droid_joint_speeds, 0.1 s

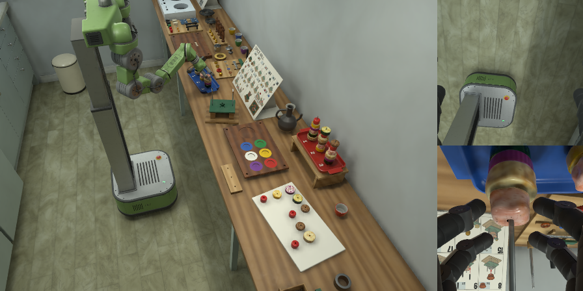R joints -39 -10 66 53 10 -94 -32, 560 96 960, 57 8 -82, -14 99 -1, 42, tips 18 -29 147, 18 29 147, -18 26 146, -18 -26 146. L joints 89 29 69 1 137 124 -126, 95 750 1008, 0 0 -100, 100 10 0, 126, tips 18 74 147, 18 -74 147, -18 -74 147, -18 74 147. Torso joints 745. Base. Camera 108 -1676 2141, 20 68 -71, 96 -28 0

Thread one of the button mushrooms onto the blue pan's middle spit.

[0.00, 0.00, 0.00, 0.00, 0.00, 0.00, 0.00, 0.67, 0.000, 0.000, 0.000, 0.000, 0.000, 0.000, 0.000, 0.000, 0.000, 0.000, 0.000, 0.000, 0.00, 0.00, 0.00, 0.00, 0.00, 0.00, 0.00, 0.00, 0.000, 0.000, 0.000, 0.000, 0.000, 0.000, 0.000, 0.000, 0.000, 0.000, 0.000, 0.000, 0.000, 0.000, 0.000, 0.00]
